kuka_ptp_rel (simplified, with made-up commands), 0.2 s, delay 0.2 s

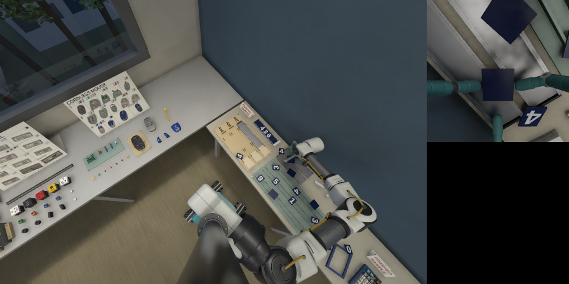R joints 78 28 -110 85 79 -61 -42, 625 -123 -3, 5 4 -100, -23 97 3, 56, tips 0 -34 178, 30 17 178, -30 17 178. Torso joints 452. Base. Camera 22 32 1143, 26 25 -93, 69 -72 0

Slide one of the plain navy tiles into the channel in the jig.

PTP_REL {A1 -0.31, A2 -0.19, A3 0.00, A4 -0.42, A5 -0.10, A6 0.19, A7 -0.13}
GRIP(49.8)
SET_thumb({thumb_x 0.0, thumb_y 1.6, thumb_z 1.4})
SET_index({index_x -2.7, index_y -1.8, index_z 1.1})
SET_middle({middle_x 2.7, middle_y -1.8, middle_z 1.4})
